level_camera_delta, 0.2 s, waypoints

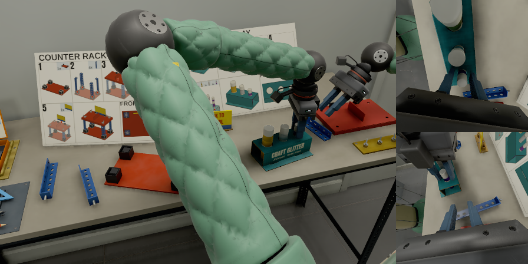R 385 582 881, -65 74 -20, -30 0 96, 27. L 282 607 809, 0 100 0, -4 0 100, 35. Camera 679, -2 60 80, 100 3 0

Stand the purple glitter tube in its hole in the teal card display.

R500500500 L500497501500500500500
